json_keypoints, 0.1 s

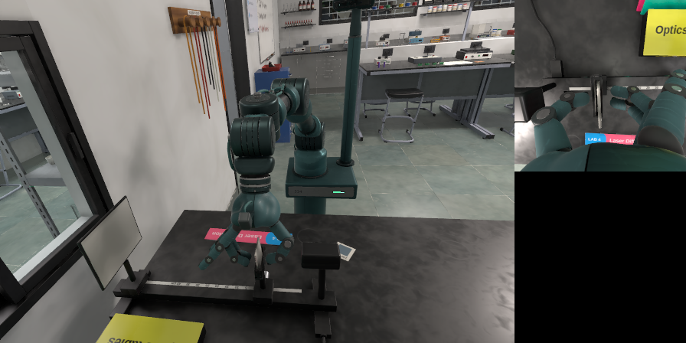R 829 -104 1029, 35 1 -94, 3 -100 0, 30, tips 0 -26 128, 35 101 131, 12 23 131, -12 23 130, -35 103 129. Camera 1201 -7 1437, -86 -19 -47, -17 98 -9
{"arm": {"points": [787.3, -105.9, 1141.8, 828.1, -79.3, 1029.3, 829.9, -129.5, 1029.3], "thumb": [0.0, -25.6, 127.9], "index": [34.5, 101.1, 130.6], "middle": [11.5, 22.8, 130.7], "ring": [-11.5, 22.9, 130.5], "little": [-34.5, 102.7, 129.1]}}

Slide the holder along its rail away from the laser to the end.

{"arm": {"points": [786.3, -127.7, 1137.1, 828.9, -99.6, 1025.6, 831.1, -150.2, 1025.2], "thumb": [0.0, -25.6, 128.4], "index": [34.5, 103.3, 128.4], "middle": [11.5, 22.4, 130.7], "ring": [-11.5, 22.7, 130.3], "little": [-34.5, 102.2, 129.4]}}
